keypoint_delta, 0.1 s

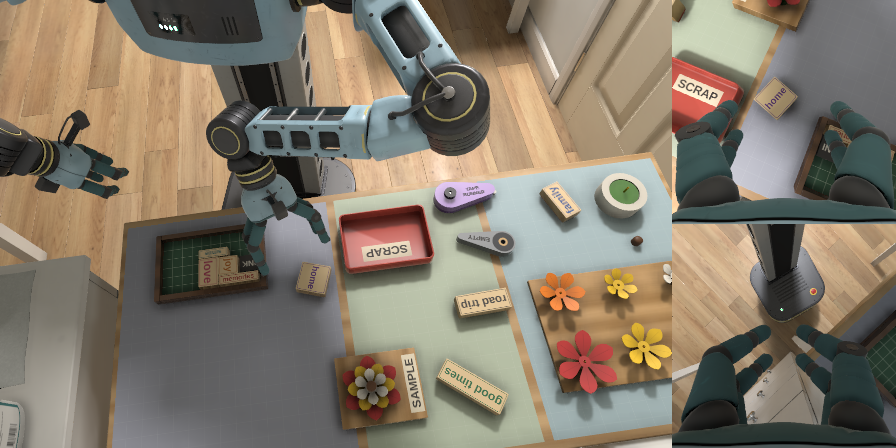R -453 733 471, 25 91 34, 81 0 -59, 26, tips 19 -21 131, 19 21 131, -19 21 131, -19 -21 131. L -112 741 322, 27 83 -48, -87 -1 -49, 97, tips 19 56 131, 19 -56 131, -19 -57 131, -19 57 131. Base. Camera 825, -4 90 44, 100 5 0

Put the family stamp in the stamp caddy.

R500500500497500503504500497t500501500i500500500m500499500r500501500 L564499494532504498510502545t500500500i500500500m500500500r500499500 B500500500
